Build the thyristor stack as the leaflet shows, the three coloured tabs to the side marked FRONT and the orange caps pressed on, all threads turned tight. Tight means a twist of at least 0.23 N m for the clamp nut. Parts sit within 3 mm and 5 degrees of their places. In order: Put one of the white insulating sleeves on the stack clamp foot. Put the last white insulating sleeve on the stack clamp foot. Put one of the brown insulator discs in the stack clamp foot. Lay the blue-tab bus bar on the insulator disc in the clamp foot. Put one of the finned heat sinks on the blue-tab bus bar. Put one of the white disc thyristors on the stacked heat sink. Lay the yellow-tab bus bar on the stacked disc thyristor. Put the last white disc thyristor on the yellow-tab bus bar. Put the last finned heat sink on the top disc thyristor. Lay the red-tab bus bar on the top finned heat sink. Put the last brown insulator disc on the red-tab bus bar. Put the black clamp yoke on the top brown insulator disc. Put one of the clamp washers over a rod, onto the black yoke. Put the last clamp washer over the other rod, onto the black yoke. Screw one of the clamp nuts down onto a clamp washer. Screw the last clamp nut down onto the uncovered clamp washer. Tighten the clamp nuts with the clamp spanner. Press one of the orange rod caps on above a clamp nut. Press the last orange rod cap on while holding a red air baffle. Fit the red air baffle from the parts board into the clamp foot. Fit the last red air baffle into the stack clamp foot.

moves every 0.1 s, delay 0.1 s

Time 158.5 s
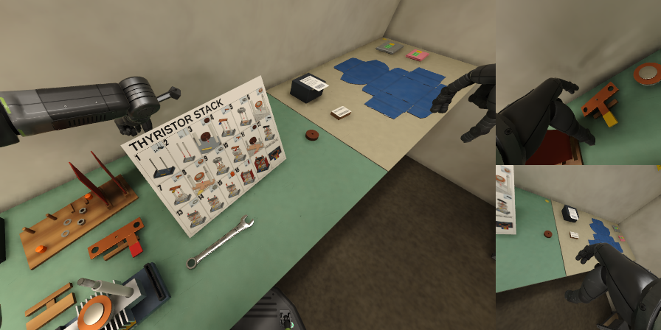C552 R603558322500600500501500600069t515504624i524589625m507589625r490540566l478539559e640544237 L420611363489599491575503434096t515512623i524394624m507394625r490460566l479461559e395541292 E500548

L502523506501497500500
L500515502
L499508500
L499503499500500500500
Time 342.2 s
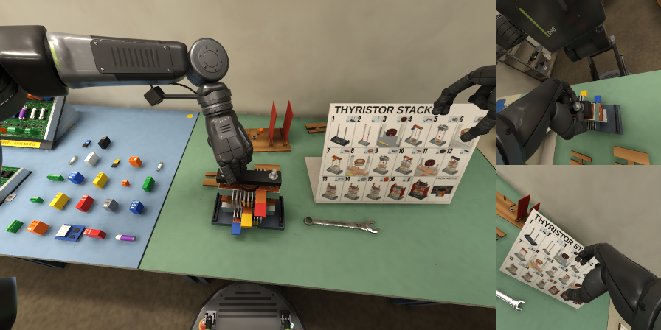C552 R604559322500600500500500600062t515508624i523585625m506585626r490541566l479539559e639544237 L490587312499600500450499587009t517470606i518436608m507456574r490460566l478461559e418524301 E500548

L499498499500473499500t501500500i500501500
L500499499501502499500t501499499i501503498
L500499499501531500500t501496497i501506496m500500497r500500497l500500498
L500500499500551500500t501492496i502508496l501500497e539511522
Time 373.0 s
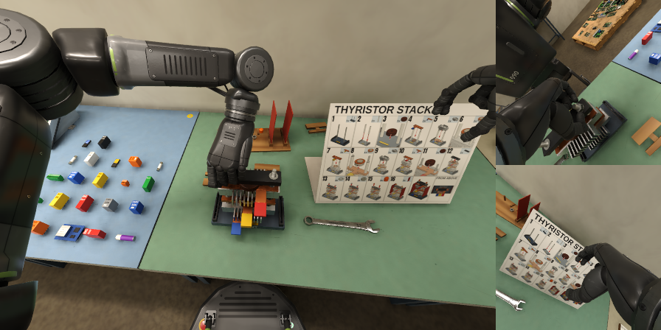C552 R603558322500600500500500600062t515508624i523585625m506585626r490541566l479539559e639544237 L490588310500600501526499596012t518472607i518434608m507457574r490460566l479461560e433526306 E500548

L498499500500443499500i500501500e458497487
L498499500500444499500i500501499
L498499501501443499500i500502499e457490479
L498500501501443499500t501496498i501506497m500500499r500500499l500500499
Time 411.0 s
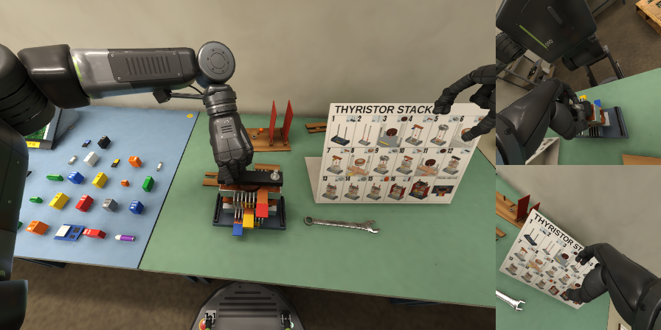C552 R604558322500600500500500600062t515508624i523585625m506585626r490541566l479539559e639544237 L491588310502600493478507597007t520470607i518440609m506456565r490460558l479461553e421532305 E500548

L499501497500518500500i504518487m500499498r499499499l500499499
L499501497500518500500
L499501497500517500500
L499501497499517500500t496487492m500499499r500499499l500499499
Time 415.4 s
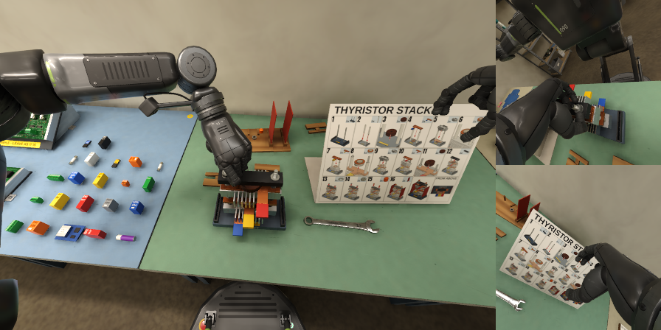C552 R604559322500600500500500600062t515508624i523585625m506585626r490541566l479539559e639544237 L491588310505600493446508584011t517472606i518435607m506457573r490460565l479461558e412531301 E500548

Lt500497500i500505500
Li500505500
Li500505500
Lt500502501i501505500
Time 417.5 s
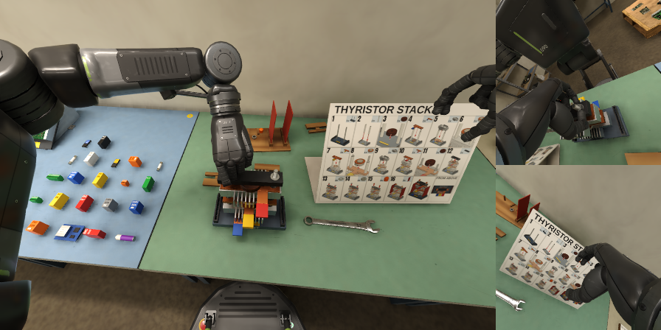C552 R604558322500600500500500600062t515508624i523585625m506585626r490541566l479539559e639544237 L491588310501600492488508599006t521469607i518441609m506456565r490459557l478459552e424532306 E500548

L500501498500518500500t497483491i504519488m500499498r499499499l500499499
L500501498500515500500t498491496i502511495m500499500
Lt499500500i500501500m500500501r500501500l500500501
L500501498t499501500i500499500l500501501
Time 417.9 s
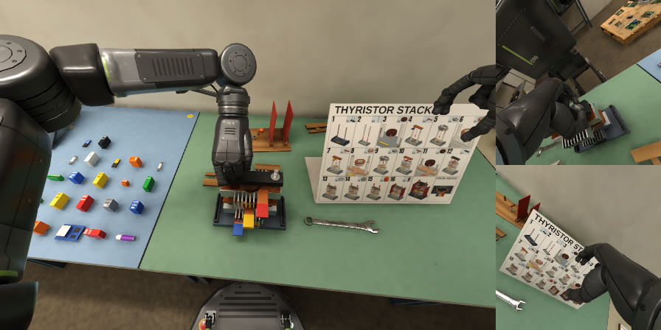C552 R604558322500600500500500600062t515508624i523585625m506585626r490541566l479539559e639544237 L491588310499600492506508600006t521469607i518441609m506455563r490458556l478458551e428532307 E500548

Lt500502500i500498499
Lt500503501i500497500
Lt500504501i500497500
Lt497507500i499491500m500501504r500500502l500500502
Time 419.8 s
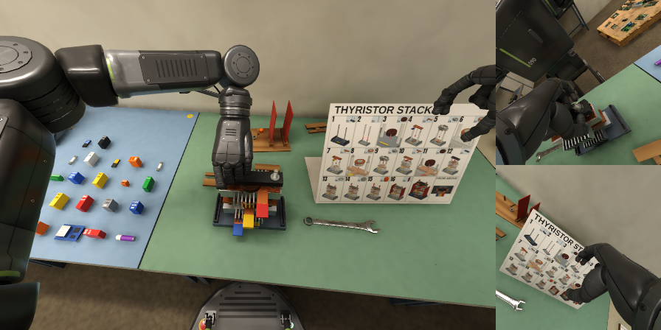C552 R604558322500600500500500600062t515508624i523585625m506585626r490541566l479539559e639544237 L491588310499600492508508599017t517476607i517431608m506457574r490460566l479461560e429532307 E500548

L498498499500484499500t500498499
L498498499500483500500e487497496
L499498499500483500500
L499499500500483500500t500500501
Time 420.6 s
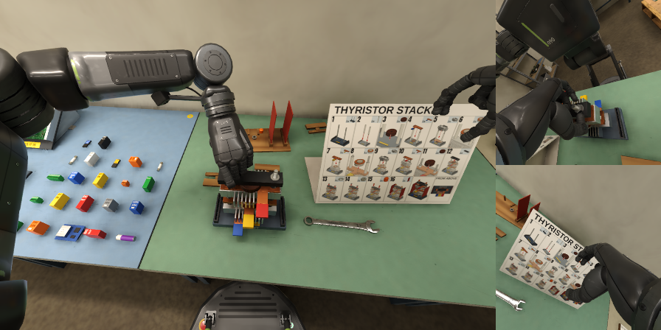C552 R604559322500600500500500600062t515508624i523585625m506585626r490541566l479539559e639544237 L491588310503600492467508594016t517475606i517431608m506457574r490460566l479461560e418532304 E500548

L499500500500483500500t500497499i500503499m500500499r500500499l500500499
L499500499500484500500t501495498i501505498m500500497r500500497l500500497
L498500499500490500500t501493498i501507498l501500497
Lt500501501i499499501m500500501r500500501l500500501
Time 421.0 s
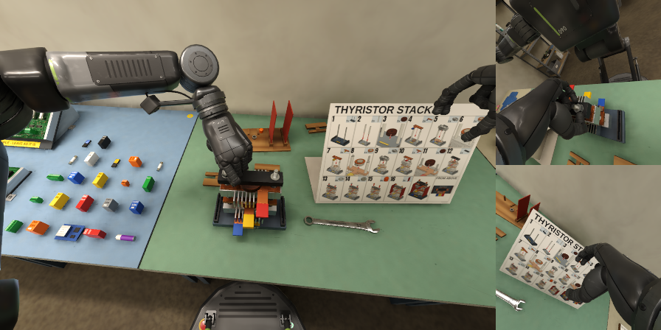C552 R604558322500600500500500600062t515508624i523585625m506585626r490541566l479539559e639544237 L491588310505600493447508584010t517471605i518435606m506457572r490460564l479461557e412531301 E500548

Ll500500502
Lt500504501i500501501m500500503
Li501505500
hold
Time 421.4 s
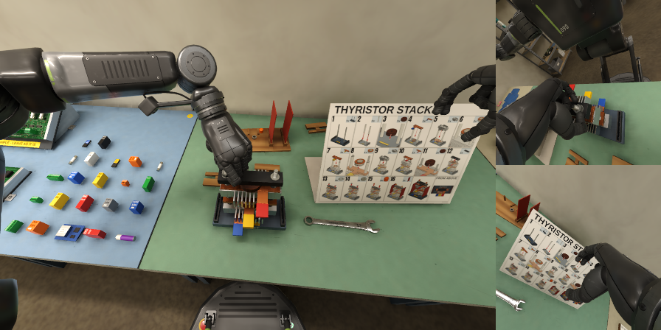C552 R604558322500600500500500600062t515508624i523585625m506585626r490541566l479539559e639544237 L491588310504600493446508584013t517473606i517435608m506457574r490460566l479461559e412531301 E500548

Li500505500
Li500505500
Li500505500
Li501505500
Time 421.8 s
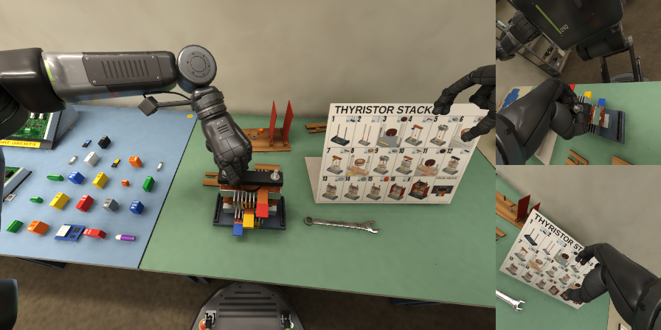C552 R604558322500600500500500600062t515508624i523585625m506585626r490541566l479539559e639544237 L491588310504600493446508584010t517474606i518441608m506457574r490460566l479461559e412531301 E500548

Lt500498500i500502499m500500499
Lt500493498i501506496m500500497r500499498l500500498
Lt501487495i502511492r500500497
Lt501484494i503515490m500500497l501500497
Lm500500497r500500497
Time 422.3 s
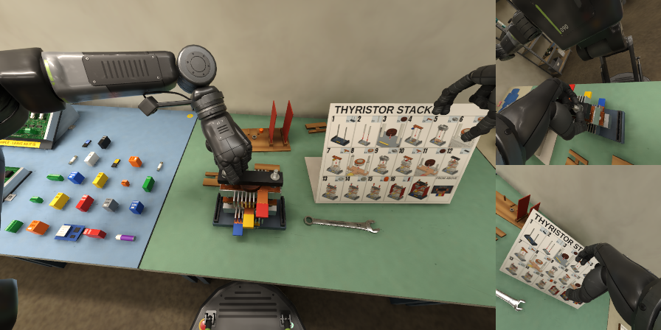C552 R604558322500600500500500600062t515508624i523585625m506585626r490541566l479539559e639544237 L491588310504600493446508584007t517470606i518441608m506456572r491460564l479461557e412531301 E500548

Lt502484492i504519488m500500497r500500497l501499498
L499501498500506499500m500500497l500500498
L499501498500512499500m500500497r500500497l500500498
L499501498500516500500
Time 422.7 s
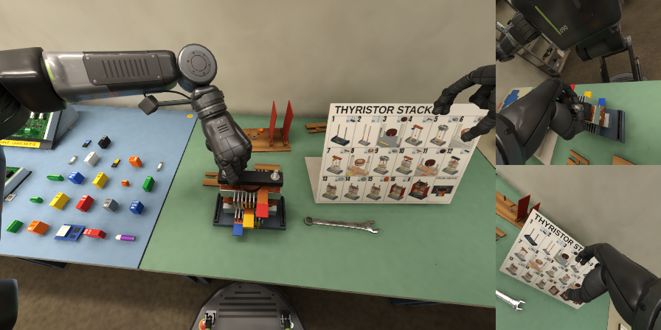C552 R604558322500600500500500600062t515508624i523585625m506585626r490541566l479539559e639544237 L491588310505600493452508587006t518469607i518440609m506456568r491460561l479460555e413532302 E500548

L499501498500517500500m500500497r499500497l500499498e517499507
L499501498500518500500
L499501498500518500500t499485491m500500497r500499498l500499498
L499501498500518500500
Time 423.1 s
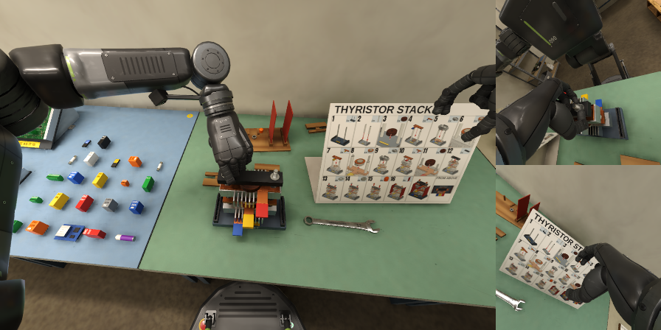C552 R604558322500600500500500600062t515508624i523585625m506585626r490541566l479539559e639544237 L491588310503600493469508595007t521469607i518440609m506456565r490460558l478459553e417531303 E500548

L499501497500518500500
L498501498500518500500t497485491m500499499r499499499l500499499
L498501498500518500500e518499505
L499501498500518501500
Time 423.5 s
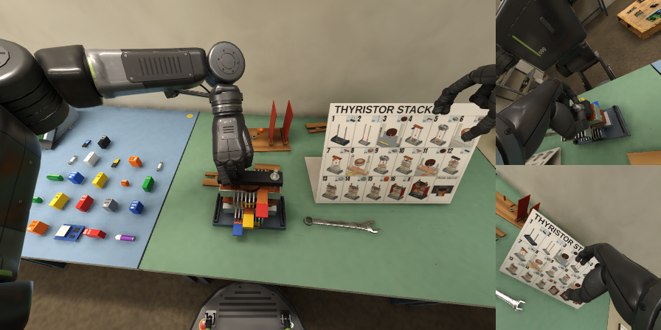C552 R603558322500600500500500600062t515508624i523585625m506585626r490541566l479539559e639544237 L491588310501600492493508599007t521469607i518440609m506456563r490459557l478458551e425532306 E500548

L499501498500517501500t498489494i503515491r500499499
L499501498500511500500t499496498i501505497r501500500
Lt500501500i500499500
Lt500502500r500501501
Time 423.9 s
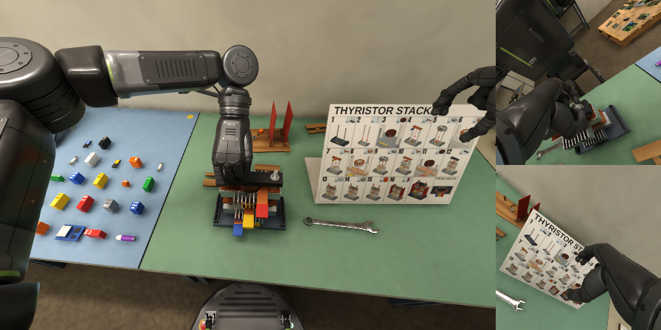C552 R603559322500600500500500600062t515508624i523585625m506585626r490541566l479539559e639544237 L491588310499600492508508599007t521469607i519440609m506455563r490458556l478458551e429532307 E500548

Lt500503501i499498500
Lt499504501i499497500
Lt499507502i499492500m500501502r500500501l500501501
Lt496508500i499491499m500501506r500502503l500502504
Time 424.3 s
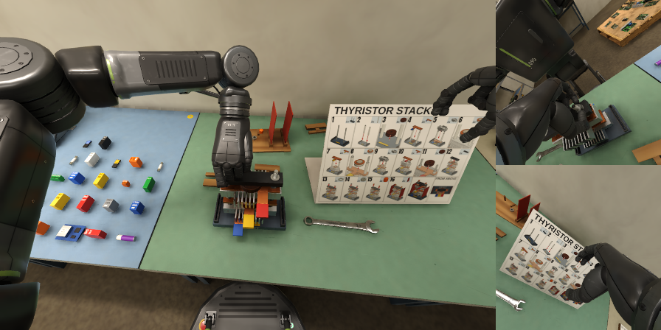C552 R604559322500600500500500600062t515508624i523585625m506585626r490541566l479539559e639544237 L491588310499600492509508599010t522471606i518438609m506455563r490459557l478458551e429533307 E500548

Lt495509502i499494499r500501506l500501504
Lt494507500m500500506r500500504l500501503
Lm500500506r500500503l501502503
Lt499497499r500500502l501502503
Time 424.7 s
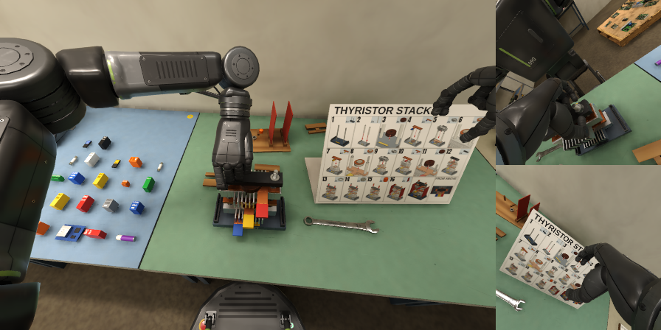C552 R604559322500600500500500600062t515508624i523585625m506585626r490541566l479539559e639544237 L491589310499600492509508599022t516481607i517430608m506457570r490460562l478460555e429533307 E500548

Lt501495500r500500502l501501504
Lt502495500r500500502l501500502
Lm500500501r500500502
Ll500499501
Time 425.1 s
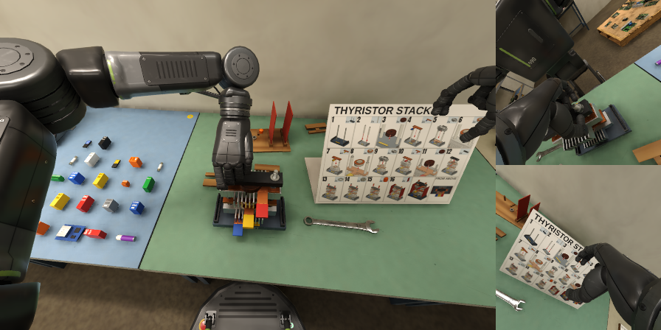C552 R604559322500600500500500600062t515508624i523585625m506585626r490541566l479539559e639544237 L491589310499600492509508599018t517477607i517430608m506457574r490460565l479462559e429533307 E500548

Lr500499501
Lt500499500
hold
Lt500498499
L499495499
L499486499
L499478498
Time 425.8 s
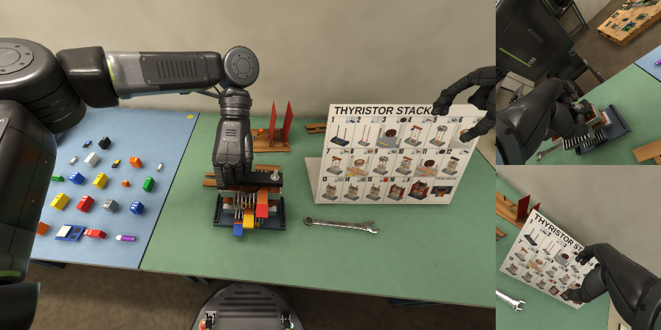C552 R604559322500600500500500600062t515508624i523585625m506585626r490541566l479539559e639544237 L491588310499600492509508599017t517475606i517430608m506457574r490460566l479461560e429532307 E500548

L499474498t500500501e500484497
L499477499
L499482499t500501500
L499489499
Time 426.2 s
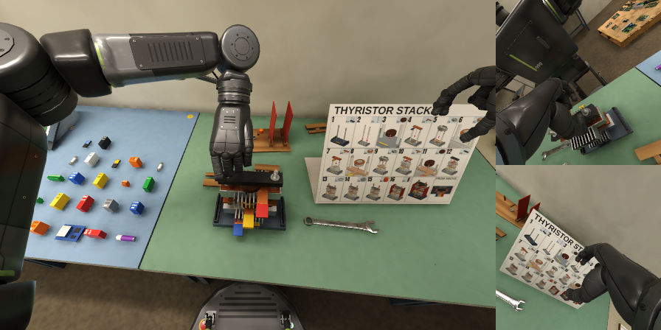C552 R604559322500600500500500600062t515508624i523585625m506585626r490541566l479539559e639544237 L491579310500600492509508599016t517475607i517430608m506457574r490460566l479461560e429527306 E500548

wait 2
L499499499
hold
L499499499500499500500
L499502500500494500500
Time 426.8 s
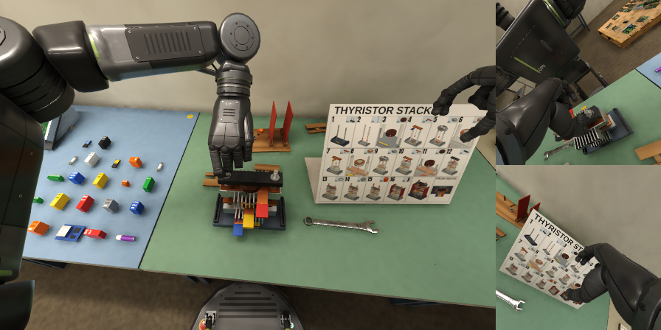C552 R604559322500600500500500600062t515508624i523585625m506585626r490541566l479539559e639544237 L491577310499600492509508599017t517475606i517430608m506457574r490460566l479461560e429527306 E500548

L499504501500487500500
L498506501500482500500
L498506501500480500500e483501495
L498507501500479500500e483502496
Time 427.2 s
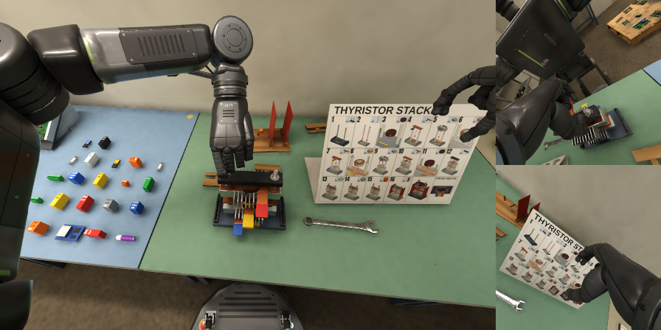C552 R604559322500600500500500600062t515508624i523585625m506585626r490541566l479539559e639544237 L491579310500600492495508600017t517475606i517430608m506457574r490460566l479461560e426528305 E500548

L499507501500479500500e482502496
L499508500500480499500e483502494
L499509500500482499500
L498510500500485500500
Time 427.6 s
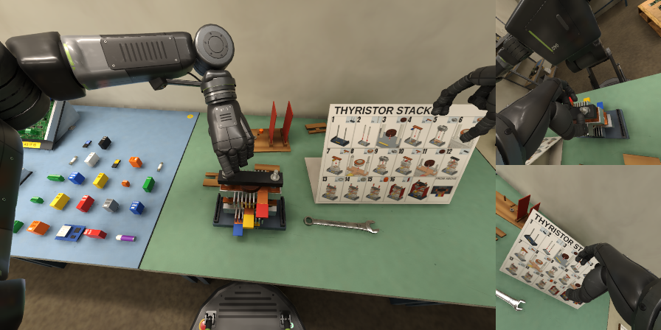C552 R604559322500600500500500600062t515508624i523585625m506585626r490541566l479539559e639544237 L491582311502600492468508594017t517475606i517430608m506457574r490460566l479461560e419528303 E500548

L499512500500488500500
L499512500500490500500
L499511499500492499500
hold
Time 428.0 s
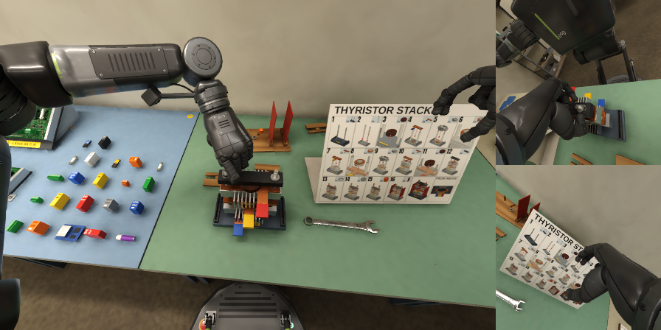C552 R604559322500600500500500600062t515508624i523585625m506585626r490541566l479539559e639544237 L491586311504600492452508587017t517475606i517430608m506457574r490460566l479461560e415530302 E500548

hold
L499499499500500500500
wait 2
L499500499500501500500t500499500i500502499
L499501499500502500500t500496499i501505498m500500498r500500499l500500499
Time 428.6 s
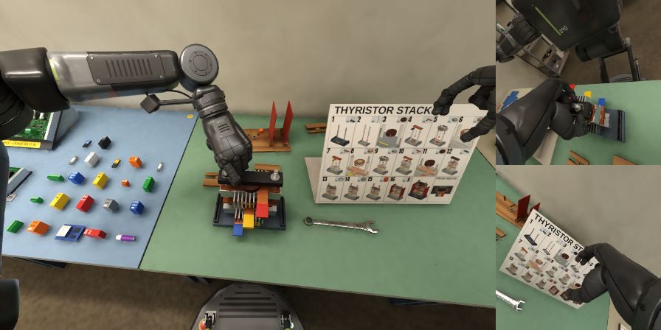C552 R604559322500600500500500600062t515508624i523585625m506585626r490541566l479539559e639544237 L491588311504600492449509585017t517475606i517430608m506457574r490460566l479461560e413531301 E500548

Lt501496501i501505500m500499500r499500500l500501500
Lt501496500i501505500m500500501
Li500504501m500500501r500500501
Lt500498500i500505500
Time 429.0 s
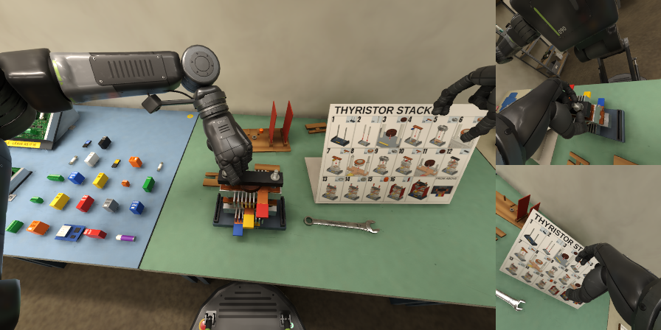C552 R604559322500600500500500600062t515508624i523585625m506585626r490541566l479539559e639544237 L491588311504600492450509586011t517472606i518436608m506456574r490460566l479461560e414531302 E500548

Lt500498500i500505500
Lt500497501i501505500l500499500
Lt500497501i500499500
Lt500499500i500502499
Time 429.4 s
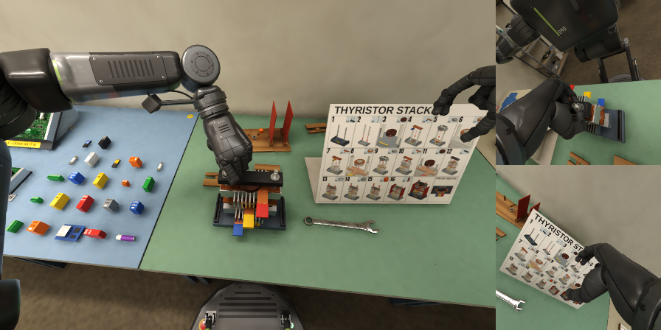C552 R604559322500600500500500600062t515508624i523585625m506585626r490541566l479539559e639544237 L491588311504600492450509586006t518468607i518439608m506457574r490460566l478461560e414531302 E500548

Lt500494497i501508496m500500498r500500498l501500498
Lt501488493i503514492m500500497r500500497
Lt502484492i504517490m500500497l501500497
L499500499500502500500m500500497r500500497l501500497
L498500499500507500500t501483491i503518489m500500497r500500497
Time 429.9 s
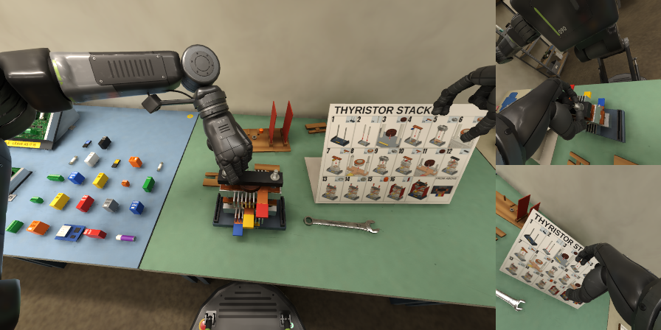C552 R604559322500600500500500600062t515508624i523585625m506585626r490541566l479539559e639544237 L491588311504600492450509586006t518468606i518439608m506457571r490460564l479461557e414531302 E500548

L499500499500512500500m500500497r500500497l500500498e512500505
L499500499500516500500m500500497r500500497l500500498
L499500499500517500500
L498501499500517500500m500500497r500499497l500499498
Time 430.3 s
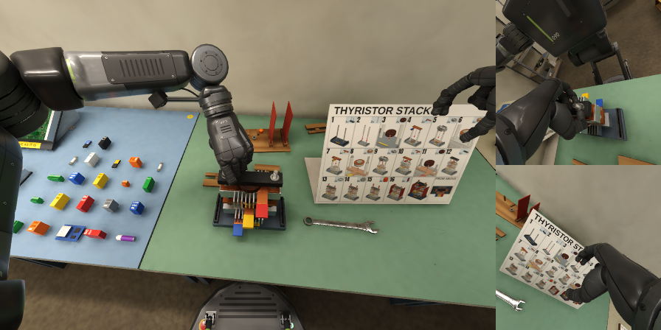C552 R604559322500600500500500600062t515508624i523585625m506585626r490541566l479539559e639544237 L491588311503600492466509594006t519468607i518439609m506456567r490460560l479461554e418532304 E500548

L498500498500517500500e515500505
L498500498500517500500m500500497r500499498l500499498
L498500499500518500500
L498500499500518500500i503517490m500499498r499499498l500499498
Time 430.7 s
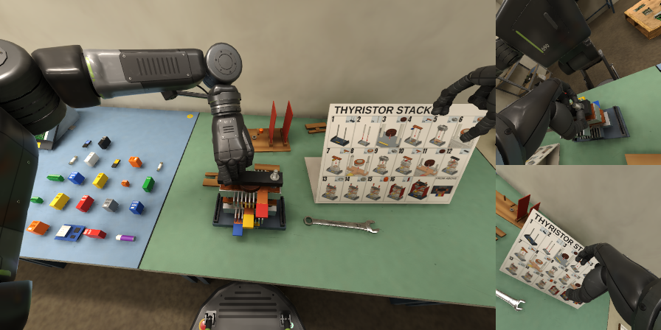C552 R603559322500600500500500600062t515508624i523585625m506585626r490541566l479539559e639544237 L491588310501600491487509599005t520468606i518440608m506456564r491459558l479459552e424532306 E500548

L498500499500518500500e516500504
L498500499501517500500
L497501499501517500500
L497501499500517500500
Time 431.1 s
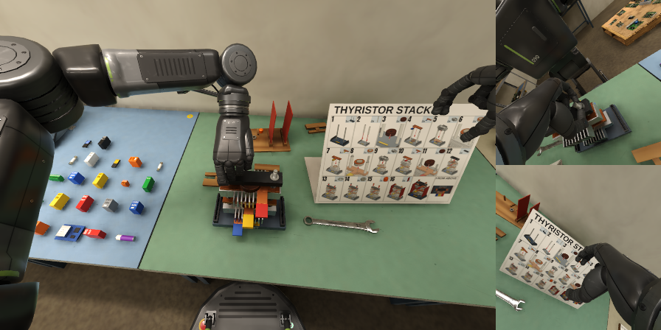C552 R603559322500600500500500600062t515508624i523585625m506585626r490541566l479539559e639544237 L491588310499600492509508599006t521468607i519440609m506455563r490458556l478459551e429532307 E500548

L497501499500517500500t498488494i502514492r500499500e513499502
L497501499500512500500t499496498i501505498
Lt499500500i501500500r500501500
Lt499501500i501499500r500501500
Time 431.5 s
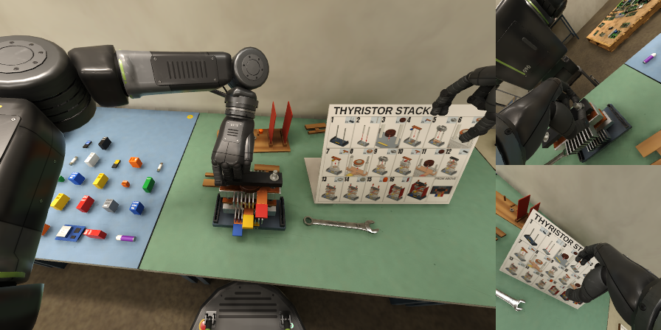C552 R603559322500600500500500600062t515508624i523585625m506585626r490541566l479539559e639544237 L491589310498600491523509597006t523468607i518440609m506455563r490458556l478459551e432532308 E500548

Lt499502500i500498500
Lt499503500i499498499
L500500499t499507500i499493499m500500502r500500501l500501501
Lt497508501i499493499m500501506r500500504l501502503
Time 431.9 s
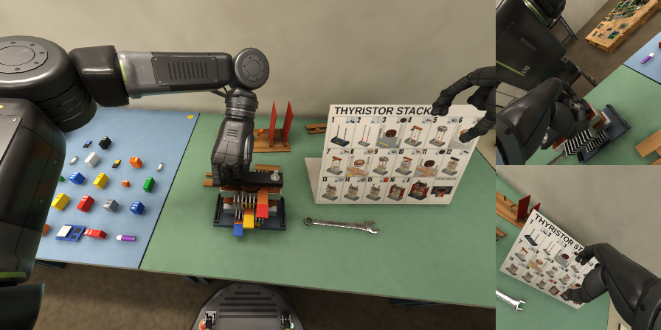C552 R604559322500600500500500600062t515508624i523585625m506585626r490541566l479539559e639544237 L491589310498600492524509597011t521471606i518436608m506455563r490459556l478459551e433532308 E500548

Lt495509502m500502507r500501504l500502505
Lt495507501i499498500m500501507r500501507
Lt497501500m500500505l500500502
Lt500497499m500499504r500500504l500499503
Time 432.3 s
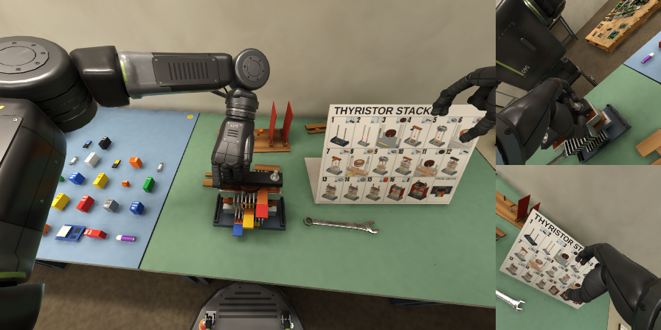C552 R604559322500600500500500600062t515508624i523585625m506585626r490541566l479539559e639544237 L491589310498600492524509597021t516480607i517430608m506457572r490460563l478461556e433532308 E500548

Lr500500502
Lt501497500r500500502l501500502
Ll501500501
Ll501500501
Ll500500501
hold
